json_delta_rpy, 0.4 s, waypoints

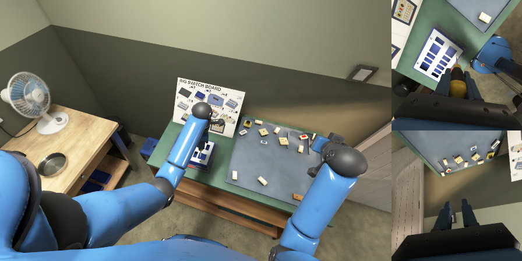R 542 -359 410, 75 -23 -62, 29 96 0, 26. L 543 85 240, 1 0 -100, -95 -30 -1, 30. Base. Camera 102 16 945, 58 13 -80, 21 -98 0

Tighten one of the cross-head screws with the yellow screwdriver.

{"right": {"position": {"x": 0.0, "y": -0.1, "z": 0.0}}, "left": {"position": {"x": 0.6, "y": 0.0, "z": -3.1}, "rotation": {"roll": -0.1, "pitch": 0.5, "yaw": -1.0}, "grip": 0.00}, "base": {"forward": -0.2, "left": -0.1, "turn_left": 0.0}}
